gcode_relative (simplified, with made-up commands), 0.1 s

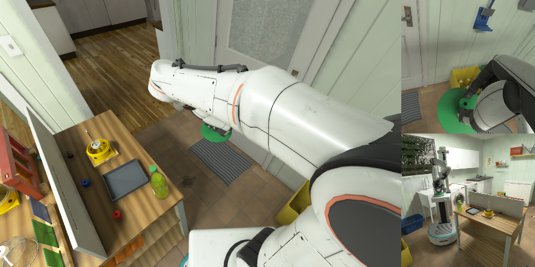R 487 76 354, 29 -2 -96, -7 -100 0, 10, tips 22 45 176, 22 89 178, 10 63 93, -14 60 83, -31 58 75. Base. Camera 18 154 827, 67 -3 -74, -4 -100 0

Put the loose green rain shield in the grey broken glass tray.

G91 G1 X-0.5 Y0.4 Z0.2 A0.0 B0.0 C0.0 S0.0
M100 (base) 22.8 -17.0 2.9
